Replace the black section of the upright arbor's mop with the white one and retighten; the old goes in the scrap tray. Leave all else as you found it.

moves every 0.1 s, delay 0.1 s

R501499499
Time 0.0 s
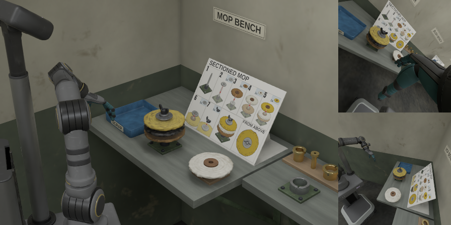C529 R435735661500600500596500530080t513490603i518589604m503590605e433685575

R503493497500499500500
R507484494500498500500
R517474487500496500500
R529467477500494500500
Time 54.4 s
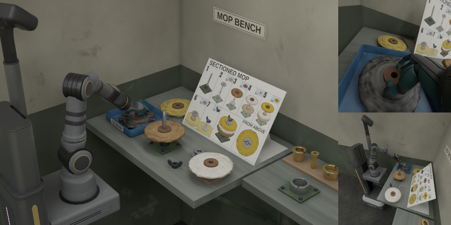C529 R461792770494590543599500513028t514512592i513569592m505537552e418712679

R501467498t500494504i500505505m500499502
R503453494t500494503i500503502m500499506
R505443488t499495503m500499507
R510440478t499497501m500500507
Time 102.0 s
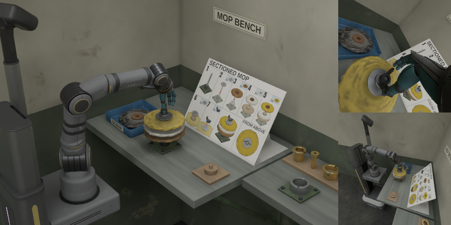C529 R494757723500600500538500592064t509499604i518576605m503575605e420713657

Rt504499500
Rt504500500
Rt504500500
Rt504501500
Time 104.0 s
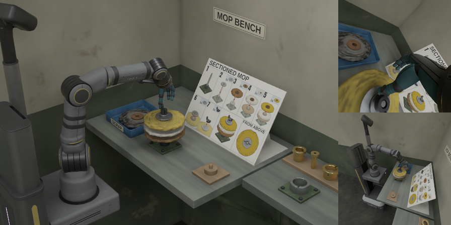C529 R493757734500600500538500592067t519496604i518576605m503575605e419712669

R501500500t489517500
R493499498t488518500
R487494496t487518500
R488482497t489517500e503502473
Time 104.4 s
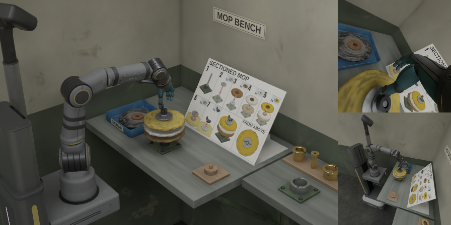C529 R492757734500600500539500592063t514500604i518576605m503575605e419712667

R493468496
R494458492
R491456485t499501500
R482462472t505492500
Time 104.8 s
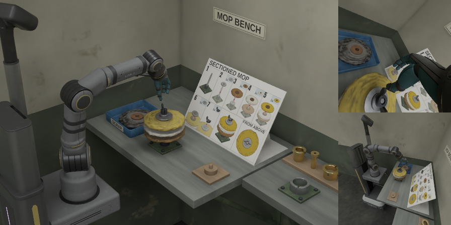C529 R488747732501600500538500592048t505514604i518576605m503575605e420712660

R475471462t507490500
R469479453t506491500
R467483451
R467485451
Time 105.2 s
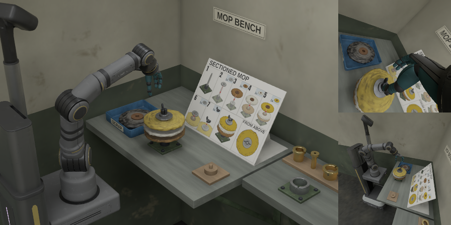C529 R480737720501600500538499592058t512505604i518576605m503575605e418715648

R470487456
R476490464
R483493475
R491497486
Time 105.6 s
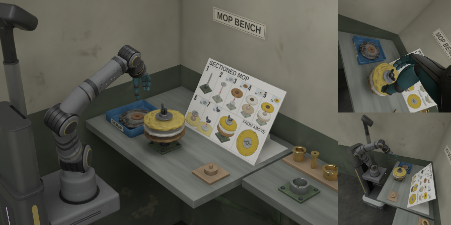C529 R470733706501600500538499592059t513503604i518576605m503575605e411720635

hold
hold
R501500500
hold
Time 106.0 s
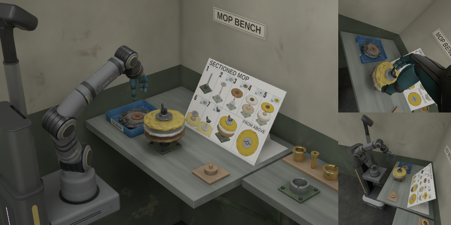C529 R468732703501600500538500592059t513503604i518576605m503575605e409722632

hold
hold
hold
hold
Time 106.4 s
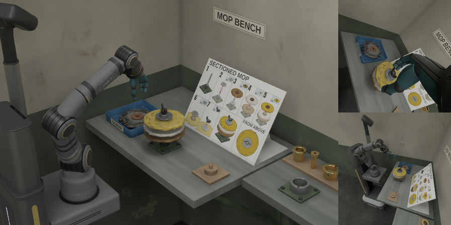C529 R468732703500600500538500592059t513503604i518576605m503575605e409722632

hold
hold
hold
hold
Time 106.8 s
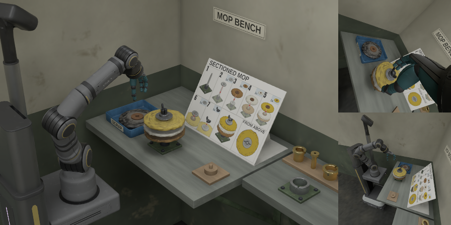C529 R468732703500600500538500592059t513503604i518576605m503575605e409722632

done
